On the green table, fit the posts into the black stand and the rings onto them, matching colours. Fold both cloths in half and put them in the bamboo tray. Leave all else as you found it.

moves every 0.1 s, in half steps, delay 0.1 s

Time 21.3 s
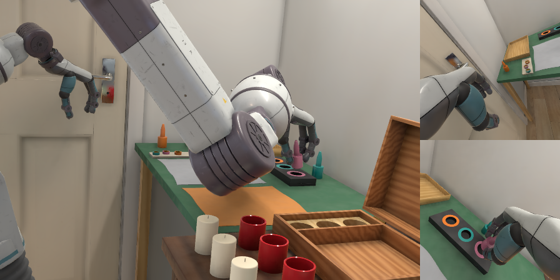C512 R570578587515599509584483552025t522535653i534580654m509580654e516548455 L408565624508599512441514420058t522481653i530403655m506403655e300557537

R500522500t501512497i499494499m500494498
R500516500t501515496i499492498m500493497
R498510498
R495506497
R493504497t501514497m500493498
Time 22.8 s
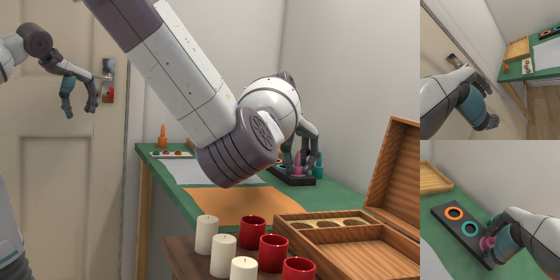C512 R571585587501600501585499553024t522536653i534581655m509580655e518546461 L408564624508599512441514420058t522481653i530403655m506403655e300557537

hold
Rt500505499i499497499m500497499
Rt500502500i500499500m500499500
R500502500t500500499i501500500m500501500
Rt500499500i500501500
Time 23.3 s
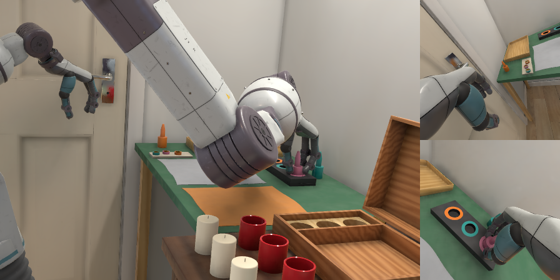C512 R571585587501600501585499552025t522536653i534581655m509581655e518546461 L408565624508599512441514420058t522481653i530403655m506403655e300557537

Rt500499500m500501500
Rt500499500i500502500m500501500
Rt500496500i500503500m500503500
Rt500491501i500508500m500508500
Rt500488501i499510500m500509500
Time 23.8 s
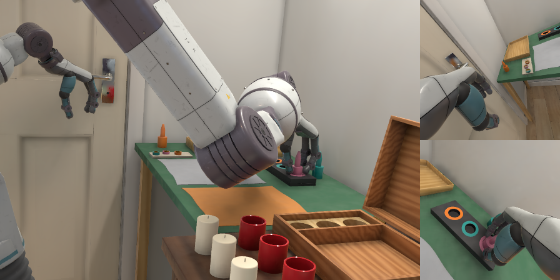C512 R571585587501600501585499552032t522533653i534585655m509585655e518546461 L408564624508599512441514420058t522481653i530403655m506403655e300557537

Rt500488501m500506500
Rt500490500i500502500m500501500
R500494498t500492500i500498500
R500478500
R502452502500500500500t500503500
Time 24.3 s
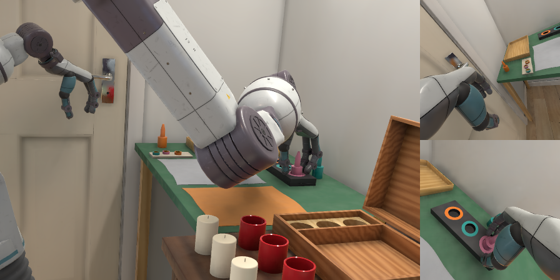C512 R571584587501600500585499552050t522520653i534591655m509590655e518546461 L408565624508599512441514420058t522481653i530403655m506403655e300557537

R505424503500498500500t500506500
R509410506498492500500
R519418515498480502500
R528438521500468502500e542456509
R533464522500464502500e540458505
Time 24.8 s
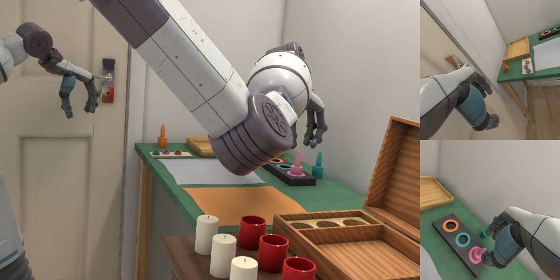C512 R574564590501600500577499564045t522525653i533590655m509590655e526538464 L408565624508599512441514420058t522481653i530403655m506403655e300557537

R535482524500464500500
R533496524500464502500
R535498524500464502500
R535504524502464502500
R535512524502464500500
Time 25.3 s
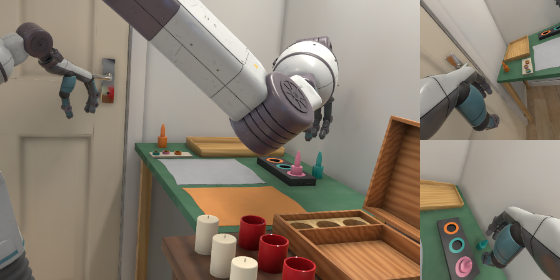C512 R583561596500600500552500586045t522525653i533590655m509590655e533530468 L408564624508599512441514420058t522481653i530403655m506403655e300557537

R533522522502466500500
R528530519502472500500
R519536513502482500500
R507530507500490500500
R500516502
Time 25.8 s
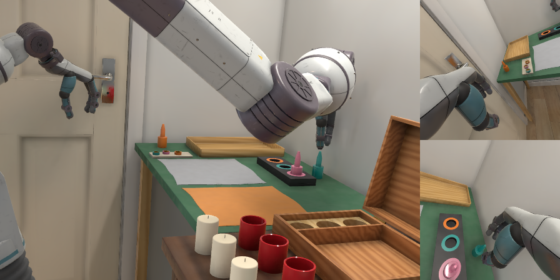C512 R589568600500600500532500595045t522525653i533590655m509590655e535527472 L408565624508599512441514420058t522481653i530403655m506403655e300557537

hold
hold
hold
R500510500
R500522500
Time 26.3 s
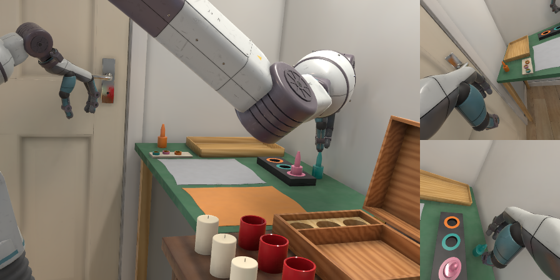C512 R589569601501600500532500595045t522525653i533590655m509590655e535527473 L408564624508599512441514420058t522481653i530403655m506403655e300557537

R500542500500500502500
R500554500
R500562500
R500558500t500501500i500498500m500497500
R500544500t500505500i500494500m500494500
